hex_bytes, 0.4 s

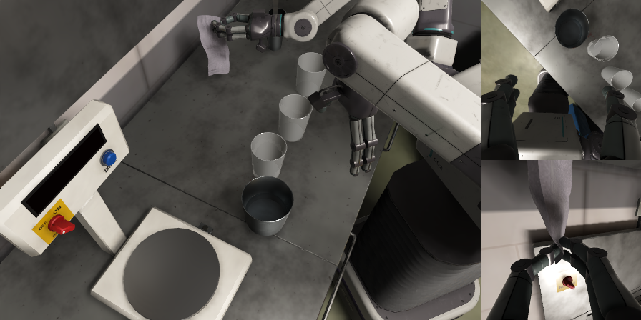R -61 643 903, -98 10 15, -15 0 -99, 0, tips 0 -8 147, 12 5 148, -12 5 147. L 182 532 425, 0 100 0, -34 0 94, 126, tips 0 75 145, 12 -74 147, -12 -74 147. Camera 854, 0 82 57, 100 0 0

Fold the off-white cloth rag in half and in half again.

9A68DA8D39BA8916D8FFF8008008008008008008008008008027FE801800800800000800800800800800800800800800
